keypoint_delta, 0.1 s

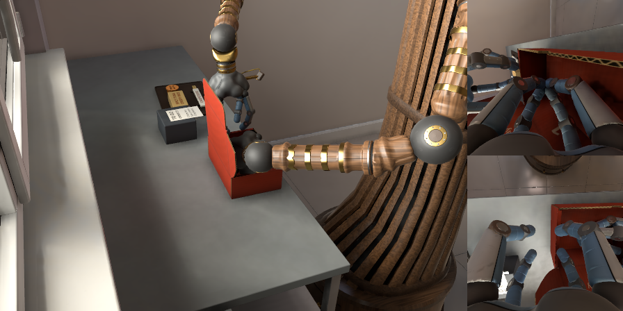R -7 791 1366, 8 99 -8, -46 -3 -89, 64, tips 0 -40 179, 40 0 179, 7 44 180, -40 0 179. L 21 834 1261, -17 51 85, 80 57 -18, 5, tips 0 14 178, 12 1 178, 1 -11 178, -11 2 178. Base. Camera 1675, 0 56 83, 100 0 0

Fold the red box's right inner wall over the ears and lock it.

R495502508495499493504503521t500500500i500500500m469458474r500500500 L502501486490495501499501498t500498499i496500498m502503498r503501498 B500500500
